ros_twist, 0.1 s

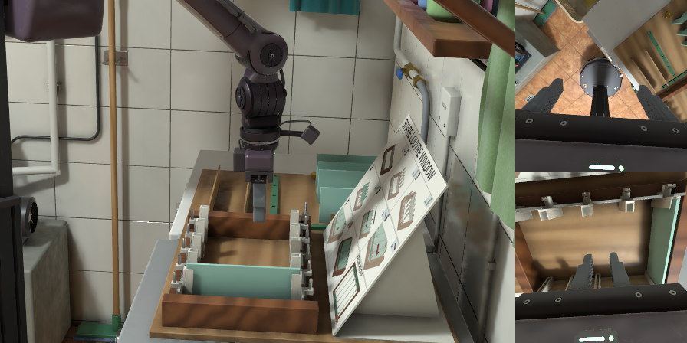R 141 -580 147, 3 -2 -100, -70 -71 0, 24. L 483 35 478, 0 0 -100, 0 -100 0, 110. Base. Camera -783 -1547 669, 65 69 -32, 73 -68 4

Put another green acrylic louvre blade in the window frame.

right_twist: {linear: {x: 0.276, y: 0.087, z: 0.002}, angular: {x: -0.09, y: -0.04, z: 0.00}}
right_gripper: {position: 0.024}
left_twist: {linear: {x: -0.003, y: 0.001, z: 0.002}, angular: {x: 0.00, y: 0.00, z: 0.00}}
left_gripper: {position: 0.110}
cmd_vel: {linear: {x: 0.000, y: 0.000}, angular: {z: 0.00}}
